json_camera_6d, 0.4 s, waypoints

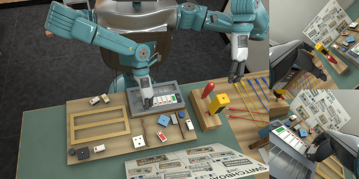R 51 45 840, 0 52 86, 20 84 -51, 39, tips 15 19 124, 20 73 125, 4 74 125. L 346 -83 723, 0 52 86, -9 -85 51, 96, tips 15 12 123, 21 -106 124, 4 -106 125. Camera 854, 0 -52 -86
{"right": {"position": [0.051, 0.045, 0.840], "rotation": [0.980, -0.166, 0.105, 0.197, 0.840, -0.506], "gripper": 0.039, "thumb": [0.015, 0.019, 0.124], "index": [0.020, 0.073, 0.125], "middle": [0.004, 0.074, 0.125]}, "left": {"position": [0.346, -0.083, 0.723], "rotation": [-0.996, 0.079, -0.050, -0.094, -0.852, 0.514], "gripper": 0.096, "thumb": [0.015, 0.012, 0.123], "index": [0.021, -0.106, 0.124], "middle": [0.004, -0.106, 0.125]}}

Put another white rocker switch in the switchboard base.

{"right": {"position": [0.051, 0.045, 0.841], "rotation": [0.980, -0.168, 0.104, 0.197, 0.840, -0.505], "gripper": 0.026, "thumb": [0.016, 0.040, 0.119], "index": [0.020, 0.060, 0.122], "middle": [0.004, 0.066, 0.123]}, "left": {"position": [0.346, -0.084, 0.722], "rotation": [-0.996, 0.079, -0.051, -0.094, -0.852, 0.515], "gripper": 0.096, "thumb": [0.015, 0.012, 0.123], "index": [0.021, -0.106, 0.124], "middle": [0.004, -0.106, 0.125]}}
